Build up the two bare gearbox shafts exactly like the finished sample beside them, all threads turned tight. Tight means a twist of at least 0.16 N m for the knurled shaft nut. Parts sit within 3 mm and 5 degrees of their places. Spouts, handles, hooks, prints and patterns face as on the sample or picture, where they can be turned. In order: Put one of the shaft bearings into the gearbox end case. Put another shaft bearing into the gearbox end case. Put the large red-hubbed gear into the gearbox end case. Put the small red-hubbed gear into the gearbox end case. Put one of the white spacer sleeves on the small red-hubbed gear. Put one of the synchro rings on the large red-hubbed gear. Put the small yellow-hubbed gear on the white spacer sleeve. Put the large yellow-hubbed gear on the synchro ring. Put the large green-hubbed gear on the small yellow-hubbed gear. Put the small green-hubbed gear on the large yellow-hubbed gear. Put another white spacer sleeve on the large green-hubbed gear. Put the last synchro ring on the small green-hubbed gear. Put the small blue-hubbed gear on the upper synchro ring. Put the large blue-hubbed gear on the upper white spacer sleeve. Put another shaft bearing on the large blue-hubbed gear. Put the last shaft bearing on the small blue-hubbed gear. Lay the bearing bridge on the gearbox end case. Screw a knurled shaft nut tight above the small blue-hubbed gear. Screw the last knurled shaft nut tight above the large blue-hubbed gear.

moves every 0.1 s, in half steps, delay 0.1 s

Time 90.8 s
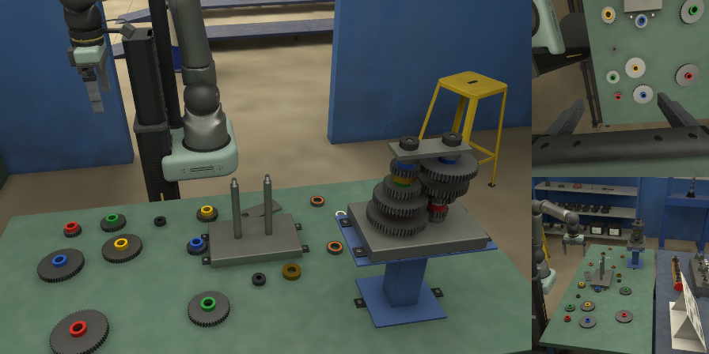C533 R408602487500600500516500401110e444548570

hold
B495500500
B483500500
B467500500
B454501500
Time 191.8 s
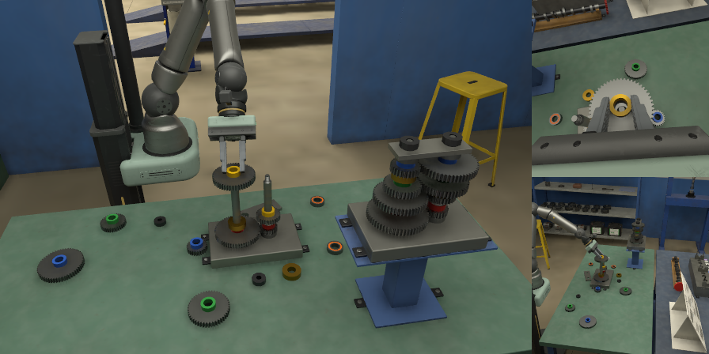C533 R481644470502571429400500497030e462560589

R500552500
R500568500
R500580502
R498582502
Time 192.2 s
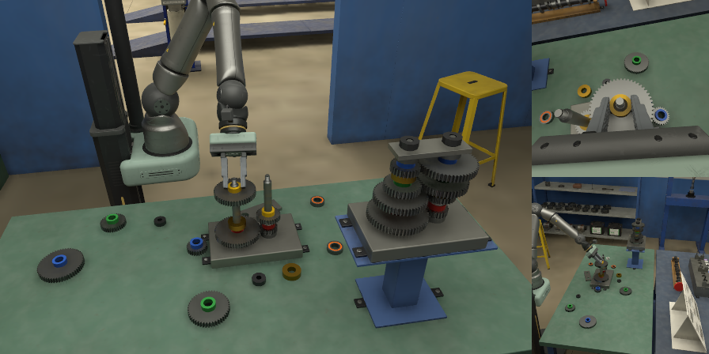C533 R481657469502570429400500497030e469563582

R498570502
R498550502
R498530502
R500514502
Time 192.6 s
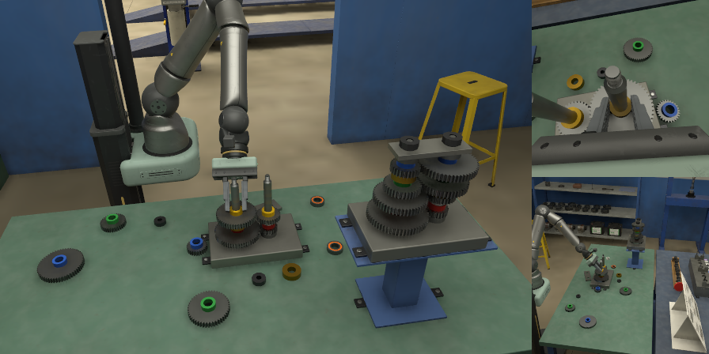C533 R481672469502570429400500497030e474567575

R500504502
hold
hold
R500500500500500500524
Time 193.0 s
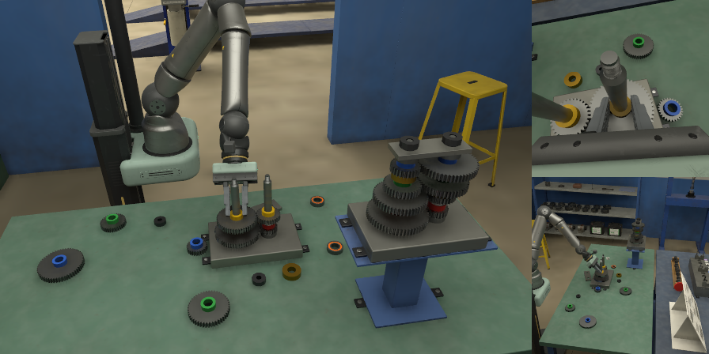C533 R481673470502570429400500497030e475568575

hold
hold
hold
hold
hold
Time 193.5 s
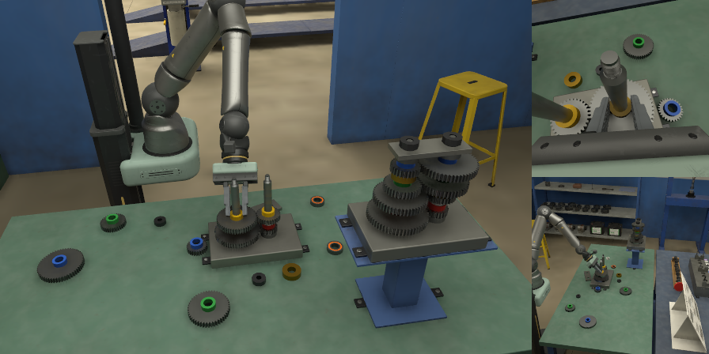C533 R481673469502570429400500497051e475568575

R498498500
R498480502
R500458502
R500432502500498500500
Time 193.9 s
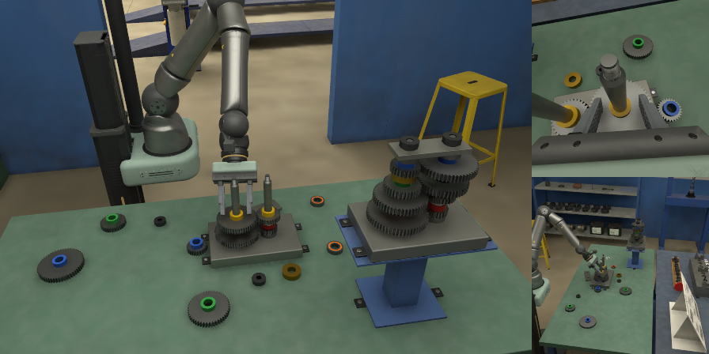C533 R481670470502570429400500497054e473566578

R498412498
R495400491500496500500
R493400481500490500500
R486408462500484500500
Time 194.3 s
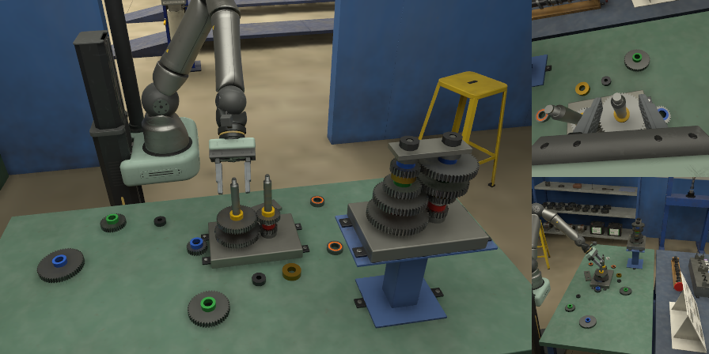C533 R480650469505571429400500494054e460558584

R482422446500480500500
R482456448500482500500
R486488462500486500500
R491500465498488500500
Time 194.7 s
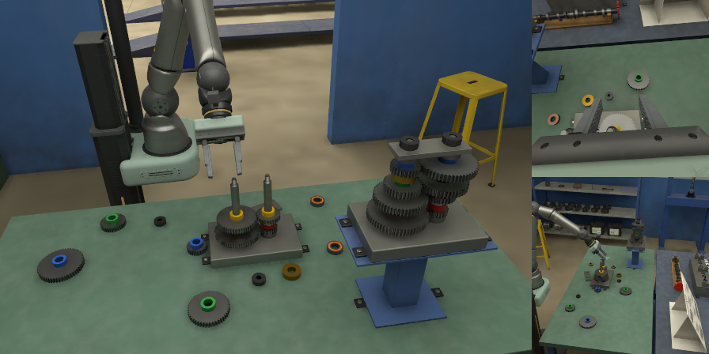C533 R476637459514571431402500480054e444552574

R491502465500488500500
R491500467500488500500
R489504469500488500500
R490512471500488498500
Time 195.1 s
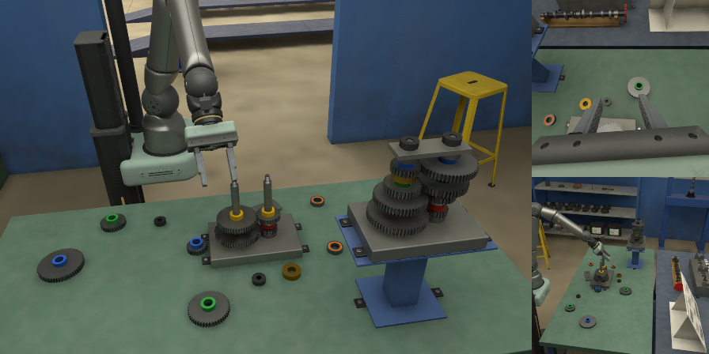C533 R474637451520571432404499471054e438551565

R490520471500490498500
R492524473500490500500
R492524473500490500500
R490524471500490500500
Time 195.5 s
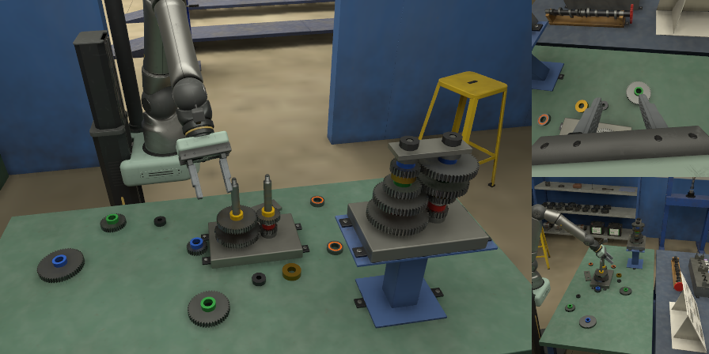C533 R472642444526571434407500463054e432552555

R490530473500490500500
R492540473500488500500
R491542471500488500500
R489544469500490500500
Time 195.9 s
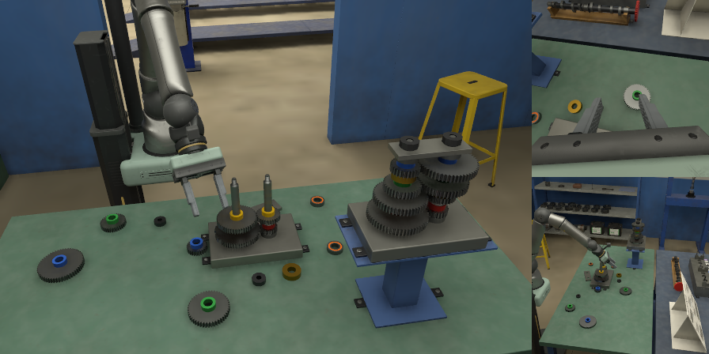C533 R470649438531571436410500456054e424556542

R490560463500486500500
R487582455500484498500
R486590450500484498500
R491592453500484500500
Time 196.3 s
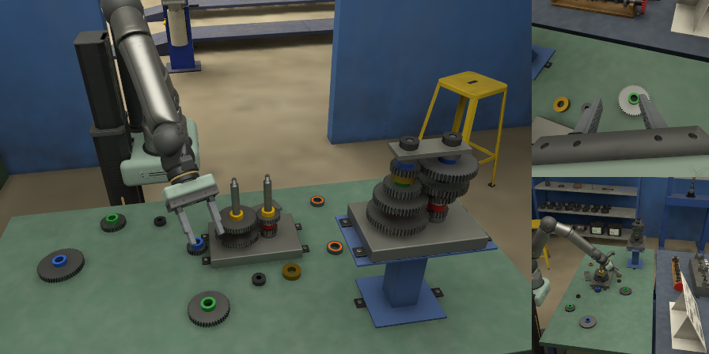C533 R467667428538571441416500446054e409567523

R497594454500486500500
R501594455500488500500
R509582464500492500500
R510564474500496500500
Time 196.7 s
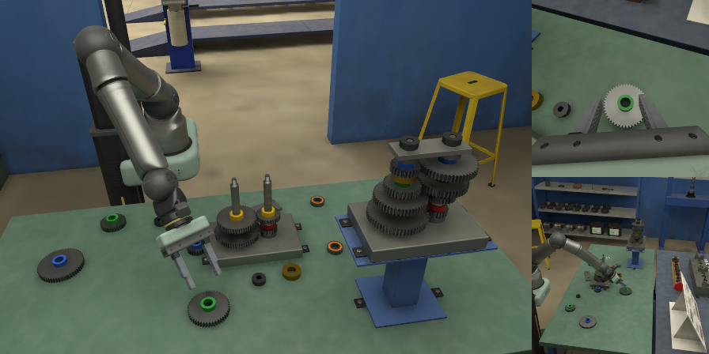C533 R467685419543571444421500439054e402585506

R508542485
R503526493
R500514500
hold
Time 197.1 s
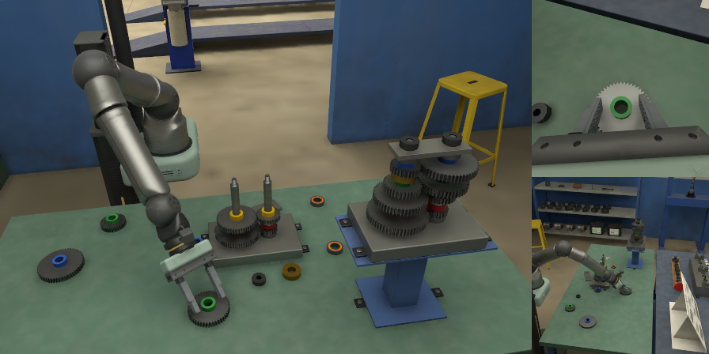C533 R468694416544571445422500438054e401591502

hold
R500502502500500500460
R500502502500500500460
R500502500500500500460
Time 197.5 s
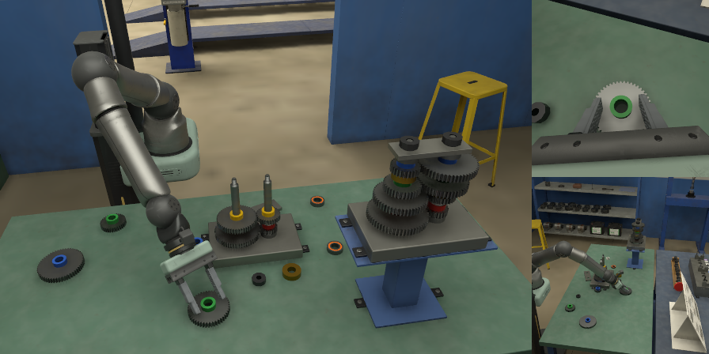C533 R468694417544571444422500438032e401591502

R500502500500500500490
R500494500500500500490
R502478502500500500490
R505454507500502500500
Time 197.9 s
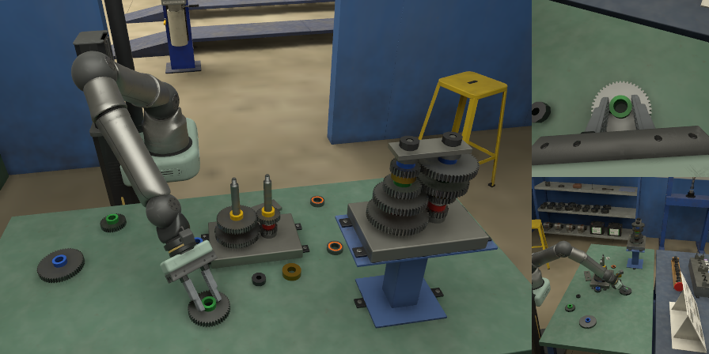C533 R468691417544571445422500438033e402590502

R511428517500506500500
R514412526500510500500
R519406533498514500500
R522406537498516498500
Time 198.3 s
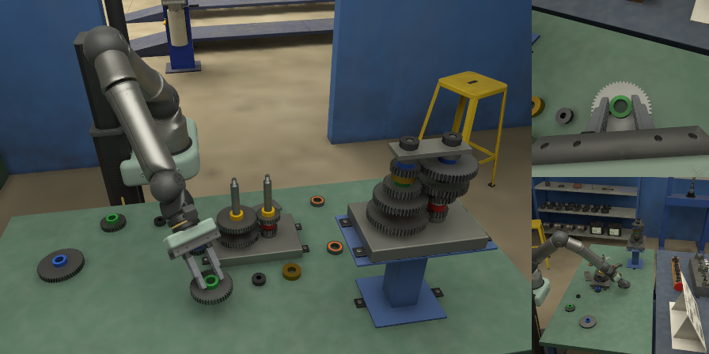C533 R471676422539571442417500444033e411574514

R524408541500516500500
R522412541500516500500
R524418539498514498500
R520426535498514500500
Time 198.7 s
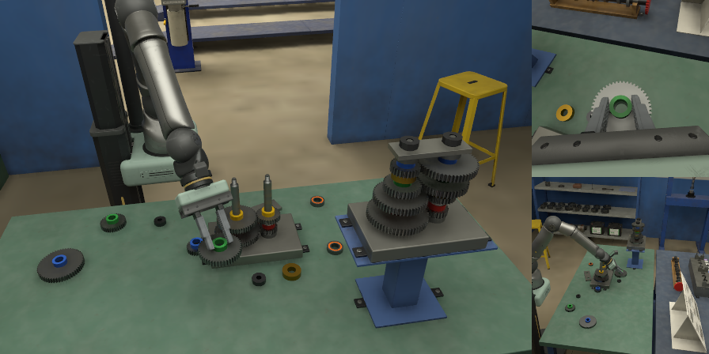C533 R476657431533571438412500453033e427561533

R520434535498514500500
R524438539498512498500e548476574
R522444539500512498500e537482569
R525450545500512500500e535486570
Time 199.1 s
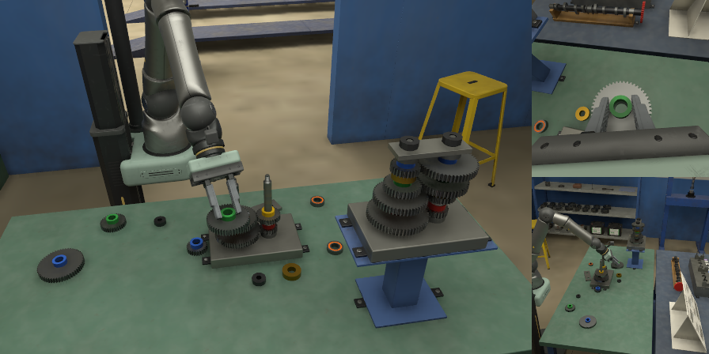C533 R481645439527571435407501462033e439555550

R532454552498510500500e531488570
R533458556498510500500e522490567
R536468563498510500500e518492566
R541476569498508498500e516494564
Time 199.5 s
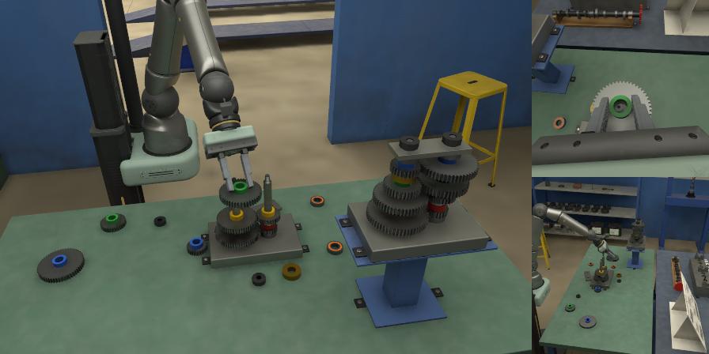C533 R488637452521571433405500470033e445553565

R546488574498506498500e518498562
R546502576500504500500e524504563
R540508565e526508553
R530508548498502500500e520508539
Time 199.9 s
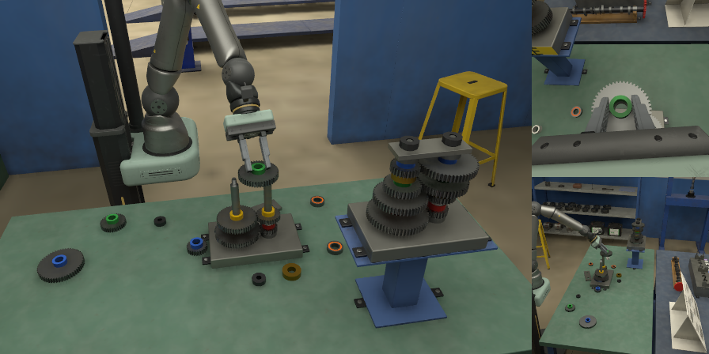C533 R499637469519571432404500473033e449553578

R517508532e514506524
R511504521e508504515
R505500509e505502507
Re502502502
